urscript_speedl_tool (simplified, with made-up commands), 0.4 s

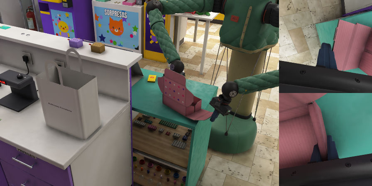R 203 977 1515, -15 97 -20, -61 7 79, 9. L 411 948 1244, -31 95 2, -56 -19 81, 0. Base. Camera 996, 0 53 85, 100 0 0

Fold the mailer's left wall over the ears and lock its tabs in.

right: speedl(in_tool([-0.001, -0.004, 0.001, -0.14, 0.01, -0.04]), a=5)
right: rq_move(241)
left: speedl(in_tool([0.019, 0.103, -0.054, -0.57, 0.00, 0.01]), a=5)
left: rq_move(255)
set_base([0.000, 0.000, 0.000])
